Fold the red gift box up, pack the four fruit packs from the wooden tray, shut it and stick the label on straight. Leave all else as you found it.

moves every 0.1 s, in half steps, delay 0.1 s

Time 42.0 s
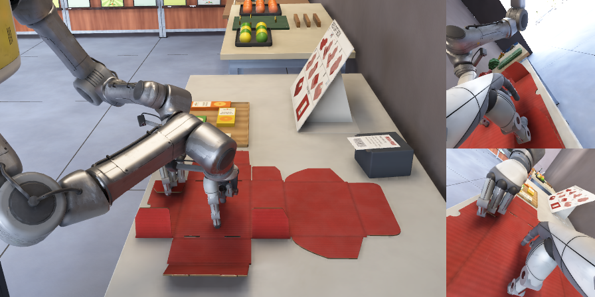C525 R491653491501600501519499598058t510499634i516600636m507547571r489546562e418604416 L461652512501597476496524597025t515477620i517419623m507453580r489457571e399614608

R498524496502500502500t501513501m500501498 L501466516512500499500e513492509
Rt501513501m500501498 L502444532516500501500t499506502e523482521
Rt500513501 L503442548518500501500e526472533
Rt500513501i500490501 L503460552518500501500t500497500i500503501e522472533
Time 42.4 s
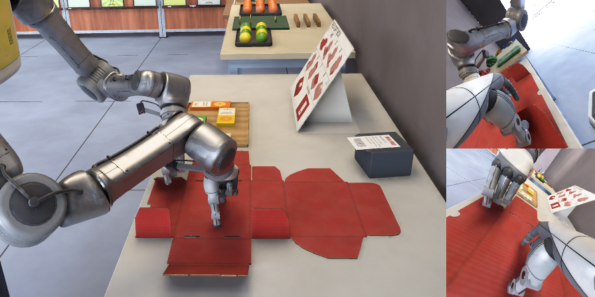C525 R491653492500600501519499598059t510499633i516600636m507548568r489546561e418604416 L461644518501599486496514599032t514484623i517419623m507453580r489457571e403611612

Rt500513501 L500480546514500501500t501494499
R496524494t500513501 L498494540512500501500t501494499i500505500
Rt500513501 L498500536510502501500i501504500
Rt501513501 L500502536510502501500t501495500i501505500
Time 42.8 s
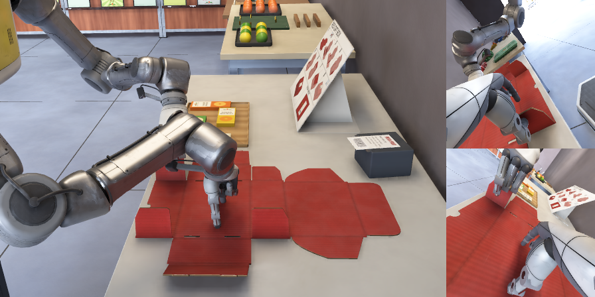C525 R491653491501600501519499598059t510499633i516600636m507548568r489546561e418604416 L461641528501600495496505600024t515478622i517424624m507453580r489457571e404607617

Rt501513501 L498502536510500501500t501493500i500505500
Rt501513501i501489501 L497500528508500502500t500495499i501508498m500500499r500500499
Rt501513501 L499500514t500499500i500501500m500501500r501500500
Rt501513501 L502500502502500500500t500498500
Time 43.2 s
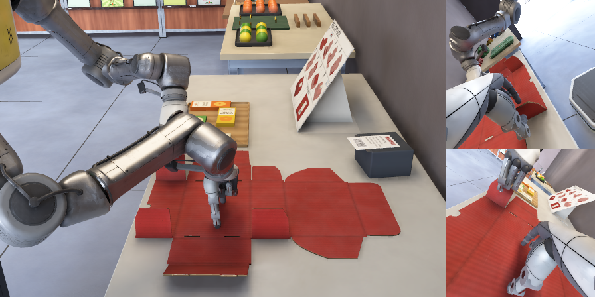C525 R491653491501600501519499598059t510499633i516600636m507548568r489546561e418604416 L460642534500600499496501600014t516472622i518430623m507453579r489457571e403604621

Rt501513501 Lm500500501r500500501
Rt501513501 L500500498
Rt500513501 Lt500498500i500504500
Rt500513501i500490501 Lt501495500i501505500
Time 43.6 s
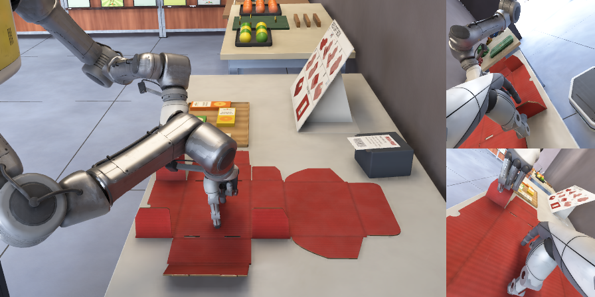C525 R491653491501600501519499598059t510499633i516600636m507548568r489546561e418604416 L460642534500600500496500600013t516470622i518428624m507453580r489457572e403604621

Rt500513501 Lt501495500i501505500
Rt501513501 Lt501495500i501505500
Rt501513501 Lt501495500i500505500
Rt501513501i501489501 Lt501495500i500505500
